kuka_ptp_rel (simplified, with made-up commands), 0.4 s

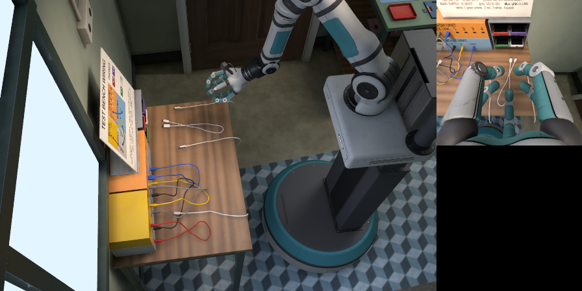R joints 40 43 129 -46 -49 151, 546 -233 1010, 82 1 -57, -45 -60 -66, 40, tips 0 -28 147, 26 -9 147, 17 23 146, -17 23 147, -26 -9 147. Torso joints 849. Base. Camera 628 781 2360, -5 -49 -87, -99 11 0

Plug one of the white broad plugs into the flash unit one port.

PTP_REL {A1 0.03, A2 -0.05, A3 0.17, A4 0.04, A5 -0.09, A6 -0.11}
GRIP(49.0)
SET_thumb({thumb_x 0.0, thumb_y -10.4, thumb_z 3.0})
SET_index({index_x 13.3, index_y -4.8, index_z 3.0})
SET_middle({middle_x 5.9, middle_y 7.9, middle_z 3.0})
SET_ring({ring_x -5.4, ring_y 7.9, ring_z 2.8})
SET_little({little_x -13.6, little_y -4.8, little_z 3.6})
